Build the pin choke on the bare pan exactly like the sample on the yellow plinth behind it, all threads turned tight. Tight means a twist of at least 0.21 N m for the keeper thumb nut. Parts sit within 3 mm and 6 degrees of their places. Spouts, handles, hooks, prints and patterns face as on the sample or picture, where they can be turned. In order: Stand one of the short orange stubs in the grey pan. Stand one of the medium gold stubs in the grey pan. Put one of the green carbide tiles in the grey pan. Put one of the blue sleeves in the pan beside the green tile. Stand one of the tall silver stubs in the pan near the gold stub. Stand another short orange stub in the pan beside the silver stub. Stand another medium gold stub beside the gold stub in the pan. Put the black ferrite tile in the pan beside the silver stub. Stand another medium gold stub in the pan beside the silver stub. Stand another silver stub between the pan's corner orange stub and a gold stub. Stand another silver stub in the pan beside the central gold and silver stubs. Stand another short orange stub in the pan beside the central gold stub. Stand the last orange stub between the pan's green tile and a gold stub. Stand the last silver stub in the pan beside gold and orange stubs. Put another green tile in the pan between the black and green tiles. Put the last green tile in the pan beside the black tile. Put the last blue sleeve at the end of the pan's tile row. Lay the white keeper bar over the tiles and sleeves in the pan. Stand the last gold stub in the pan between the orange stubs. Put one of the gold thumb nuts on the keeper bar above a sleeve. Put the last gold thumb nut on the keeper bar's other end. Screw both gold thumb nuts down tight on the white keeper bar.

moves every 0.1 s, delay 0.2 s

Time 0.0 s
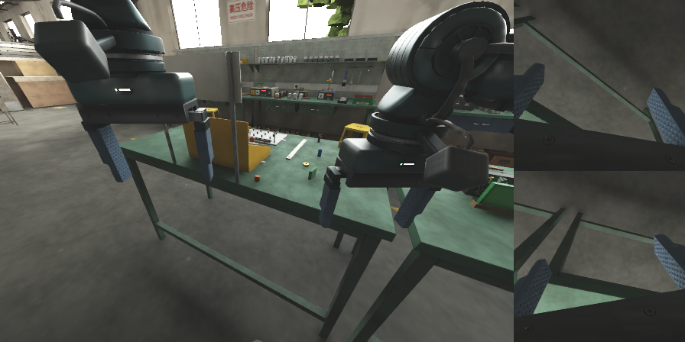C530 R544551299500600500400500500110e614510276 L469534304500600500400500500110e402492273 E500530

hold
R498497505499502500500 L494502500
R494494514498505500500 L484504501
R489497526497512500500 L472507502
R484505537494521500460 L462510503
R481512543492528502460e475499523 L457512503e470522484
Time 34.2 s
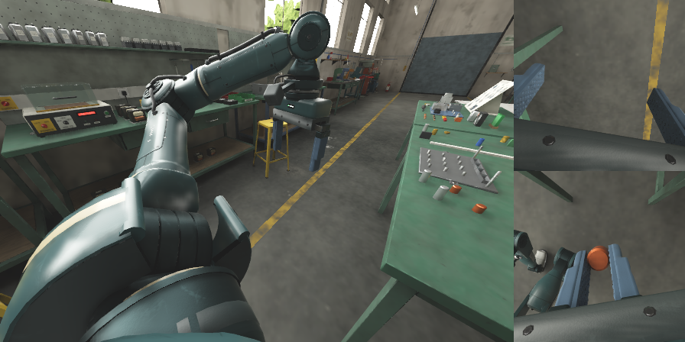C531 R617549206514594531590501457021e586531125 L523547340500600499446500584110e455519351 E557532

B500506497
B500505497
B499504498
B499503499
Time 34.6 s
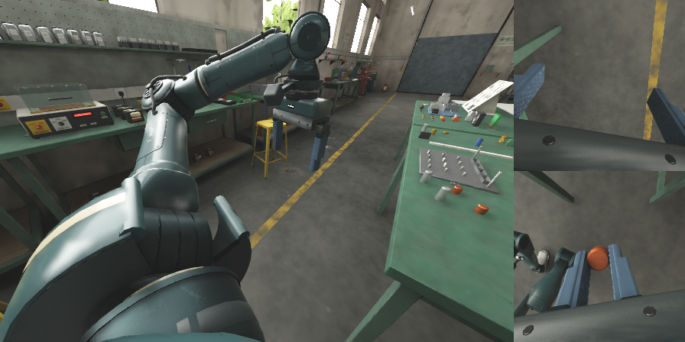C531 R617549206514594531590501457021e586531125 L523547340500600499446500584110e455519350 E557532

B500502499
hold
hold
hold
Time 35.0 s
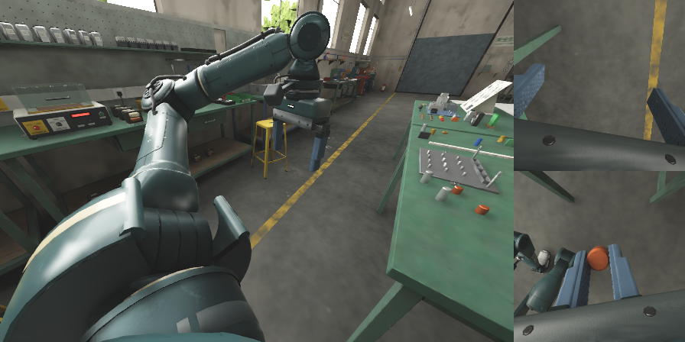C531 R617549206514594531590501457021e587531125 L523547340500600499446500584110e455519350 E557531

hold
E489501
E464502
E431504
E399506
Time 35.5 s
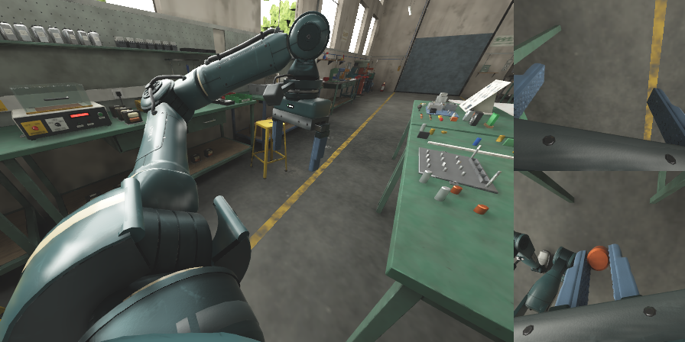C532 R618549211512594532592501462021e592531129 L517547341500600499442500581110e449519348 E554532

E377507
E369507
E377507
E400505
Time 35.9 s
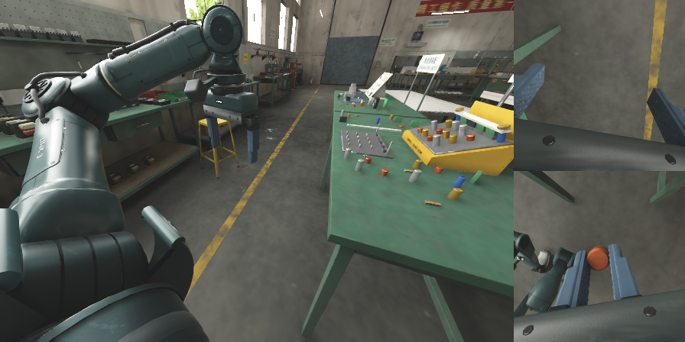C533 R615549259498594534600501502021e624530173 L472546338500600499414500551110e406519317 E531533

E435504
hold
hold
hold
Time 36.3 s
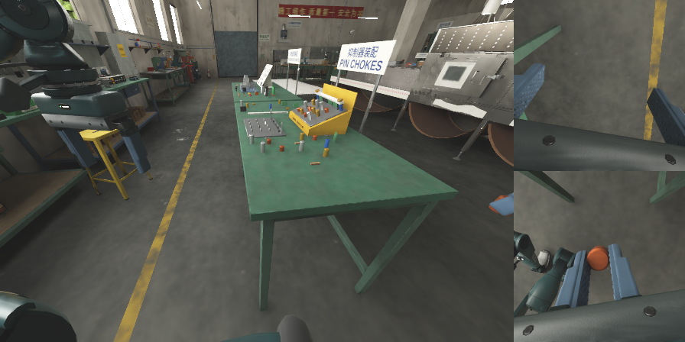C534 R594548302485594531591501542021e636530227 L430546317500600499401500513110e379518271 E507534

hold
hold
hold
R491495501500499500500
R479491502500497500500
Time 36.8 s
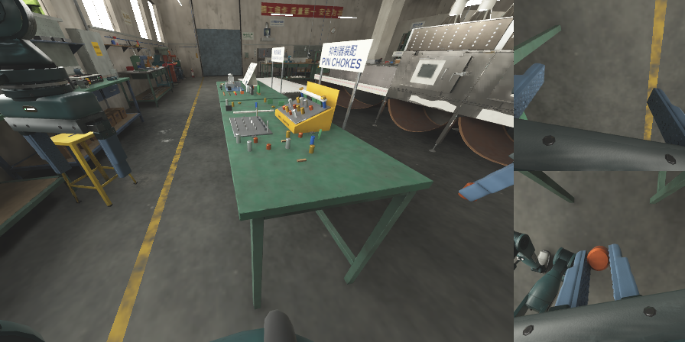C534 R592548305484594530590501544021e636530231 L428546315500600499401500510110e377518268 E506534

R464495504500494500500
R454502505500491500500
R448508505500489500500e488472523
R446510506501488501500e485472525
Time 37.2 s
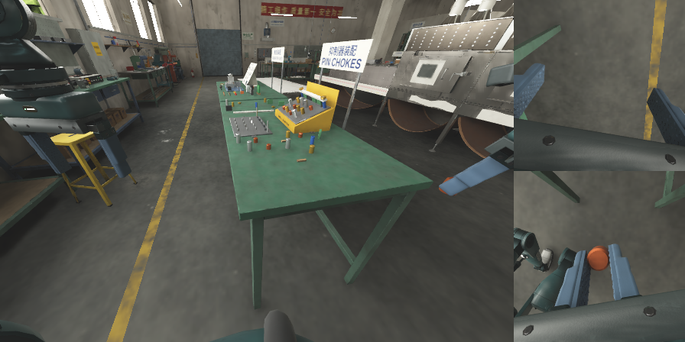C534 R577547306482594529586501552021e633521237 L428546315500600499401500510110e377518268 E506534

R447511506501488501500e483474528
R447511505500487501500e480476532
R446511505500486500500e476477535
R446511506501486500500e472480536
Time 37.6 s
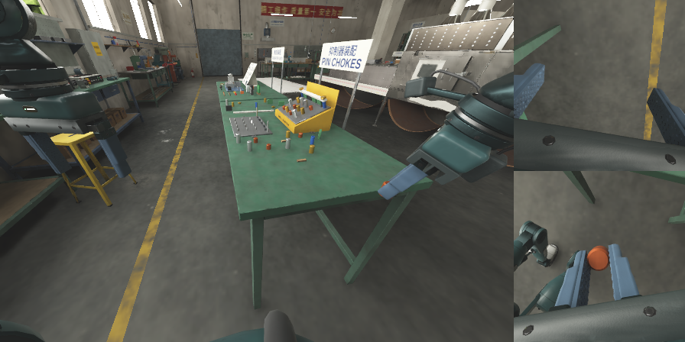C534 R551552309476594524573500569021e625509250 L428546315500600499401500510110e377518268 E506534

R446512506500486501500e470483537
R446512506500485501500e467486537
R447511506501485501500e464489536
R448510506501486501500
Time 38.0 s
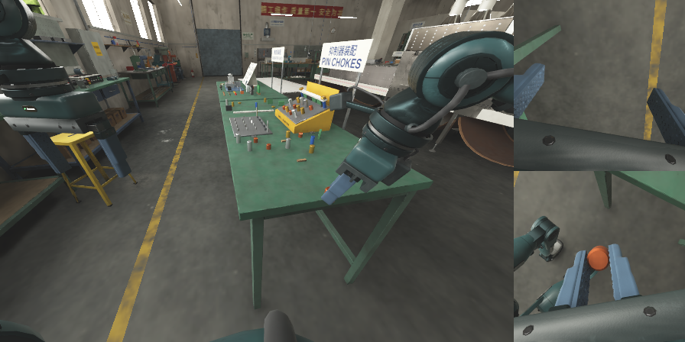C534 R530557311472594519558500581021e612501266 L428546315500600499401500510110e377518268 E506534

R446511506500486500500
R447511506500487500500
R447511506501487501500
R447511506501487501500e454504526
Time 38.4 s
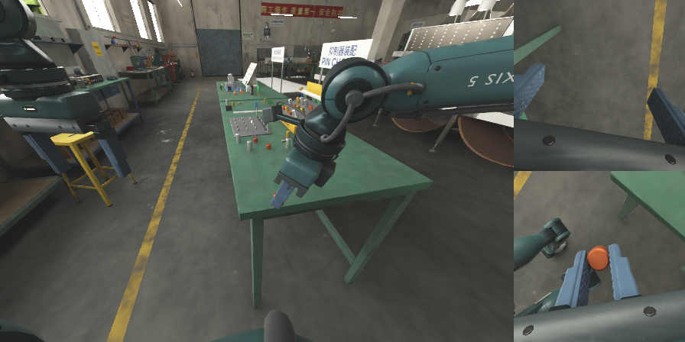C534 R504562314469594512538500593021e594499282 L428546315500600499401500510110e378518268 E506534

R449511506501489500500
R452511506501490500500
R463510505501493501500
R475507503500495501500
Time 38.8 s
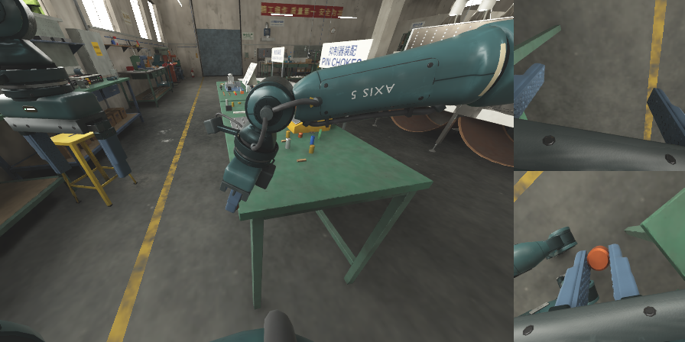C534 R484567316467594508523500597021e574502292 L428546315500600499401500510110e378518268 E506534

R487503502
R496501501
hold
hold
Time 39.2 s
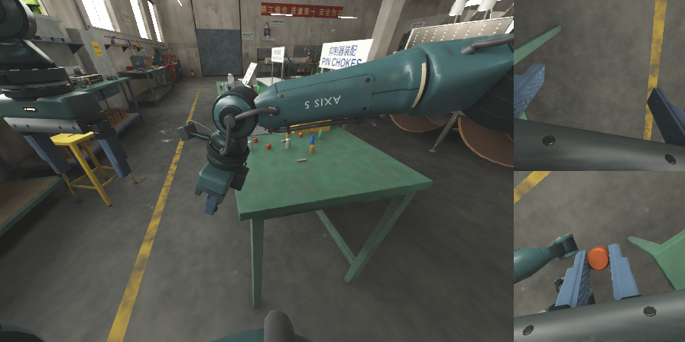C534 R477569317466594506519500598021e567505295 L428546315500600499401500510110e377518268 E506534

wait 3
B501503499
B503506497
B504508495
B505511494
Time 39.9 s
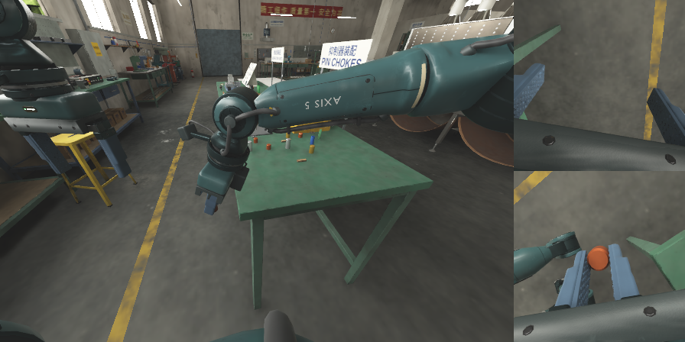C534 R477569317466594506519500598021e567505295 L428546315500600499401500510110e377518268 E506534

B506514493
B508516492
B509518490
B510521489
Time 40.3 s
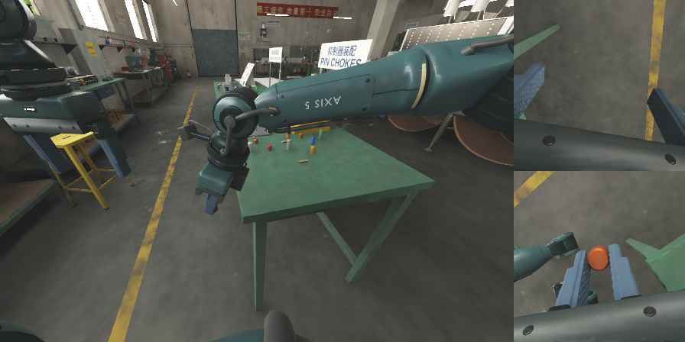C534 R477569317466594506519500598021e568505295 L428546315500600499401500510110e378518268 E506534

B511524487
B512526486
B513527486
B514529485
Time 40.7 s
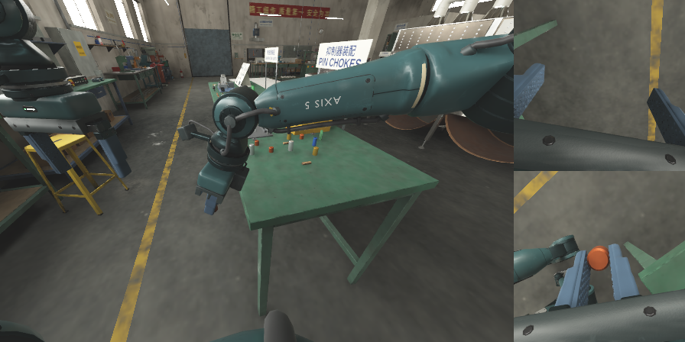C534 R477569317466594506519500598021e568505295 L428546315500600499401500510110e378518268 E506534

B515531483
B516533483
B516534482
B517535481
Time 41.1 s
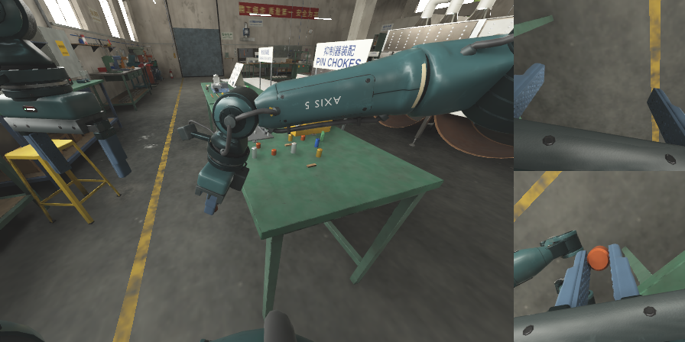C534 R477569317466594506519500598021e567505295 L428546315500600499401500510110e377518268 E506534

B517536481
B518537481
B518538480
B518539479
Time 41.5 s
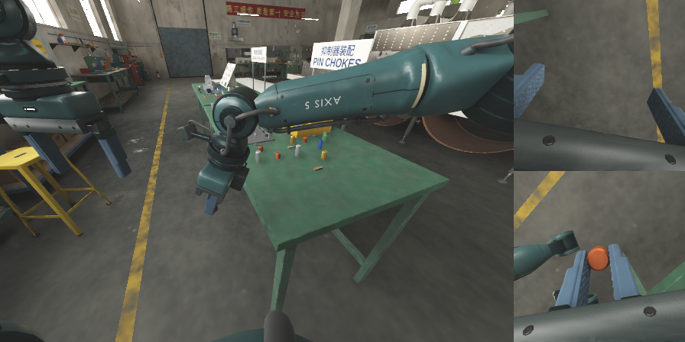C534 R477569317466594506519500598021e568505295 L428546315500600499401500510110e377518268 E506534

B519539479
B519539480
B519538480
B518538479
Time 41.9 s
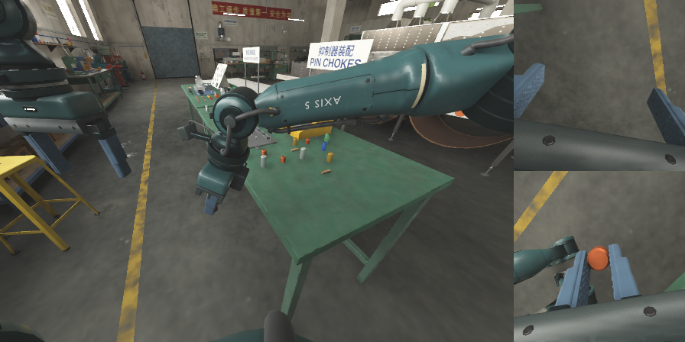C534 R477569317466594506519500598021e568505295 L428546315500600499401500510110e378518268 E506534

B518538480
B518538480
B517536481
B517535481
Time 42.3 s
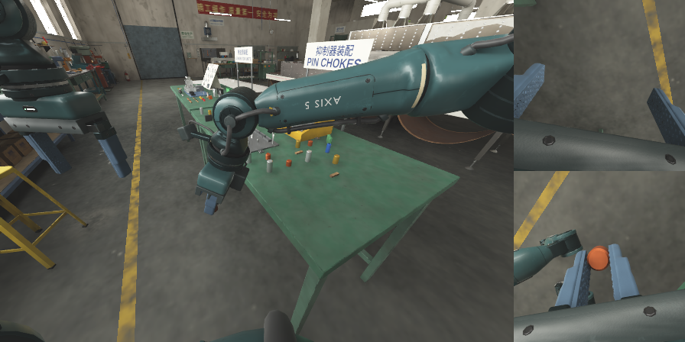C534 R477569317466594506519500598021e568505295 L428546315500600499401500510110e378518268 E506534

B516533482
B515532483
B515531484
B514529485
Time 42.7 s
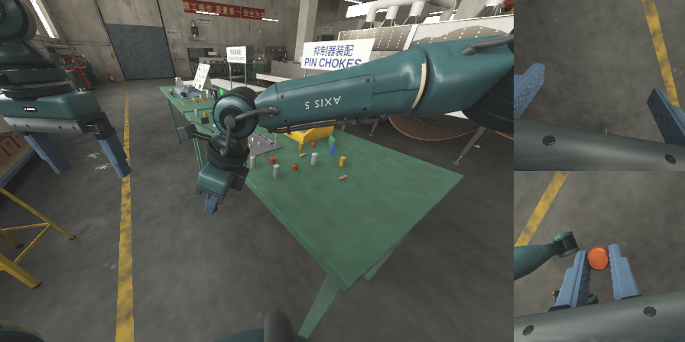C534 R477569317466594506519500598021e569505294 L428546315500600499401500510110e379518266 E506534

B513527486
B511525487
B510522488
B510520489
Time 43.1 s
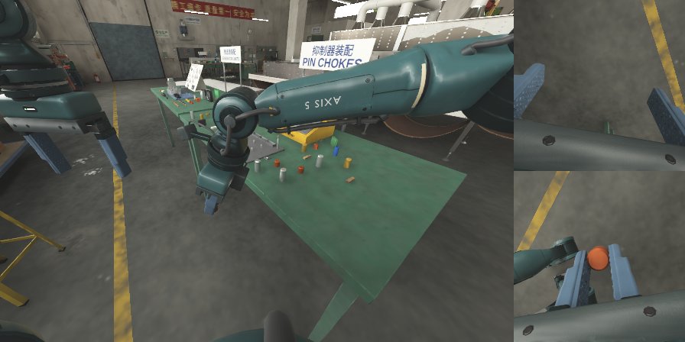C534 R477569317466594506519500598021e568505295 L428546315500600499401500510110e377518268 E506534

B509518491
B507516492
B506513493
B505510495
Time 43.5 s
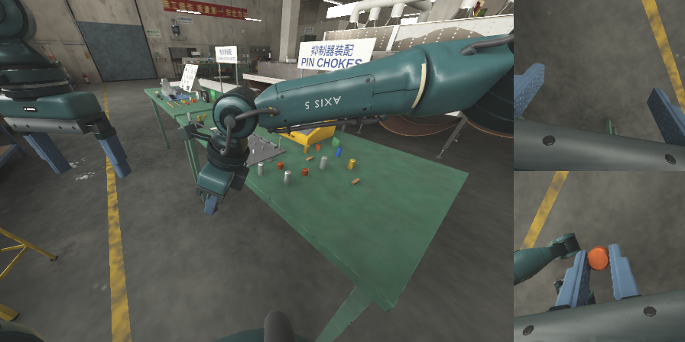C534 R477569317466594506519500598021e568505295 L428546315500600499401500510110e378518268 E506534

B503507496
B502504497
hold
B502502499
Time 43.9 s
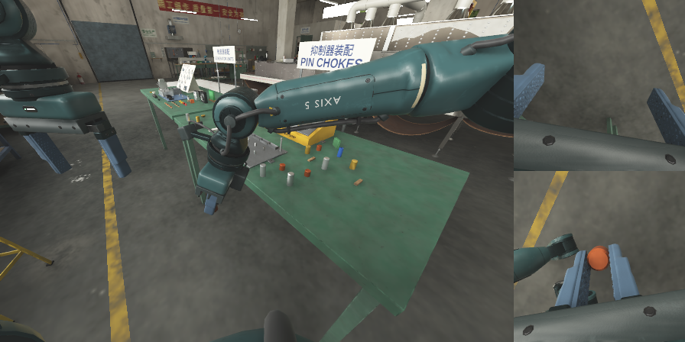C534 R477569317466594506519500598021e568505295 L428546315500600499401500510110e378518268 E506534

B504505498
B508508495
B512511492
B516514490
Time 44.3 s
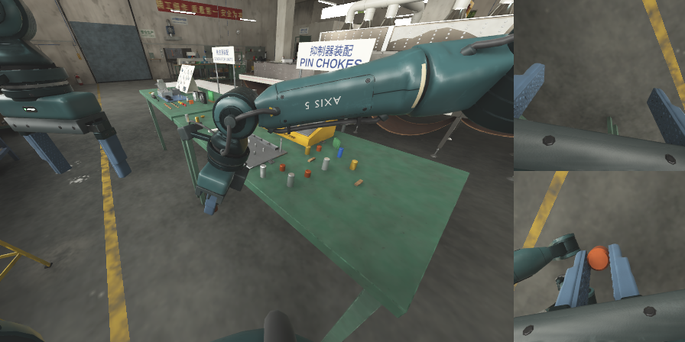C534 R477569317466594506519500598021e568505295 L428546315500600499401500510110e378518268 E506534

B518517489
B521520487
B524523484
B527525483
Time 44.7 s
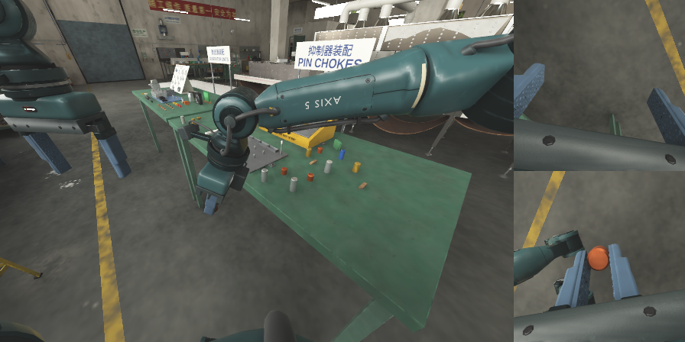C534 R477569317466594507519500598021e568505294 L428546315500600499401500510110e378518266 E506534

B530528482
B532530480
B533531478
B535532477
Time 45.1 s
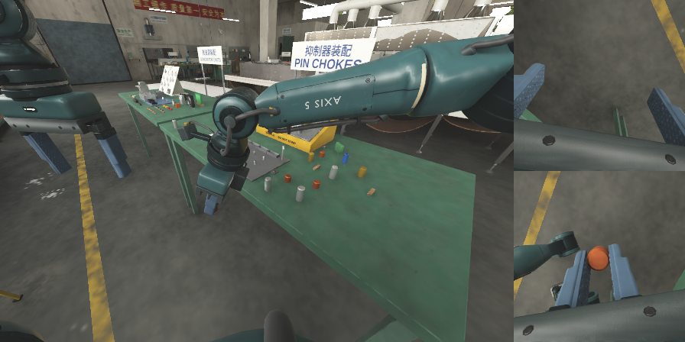C534 R477569317466594506519500598021e568505295 L428546315500600499401500510110e378518268 E506534

B538534477
B539535476
B539537475
B539537475
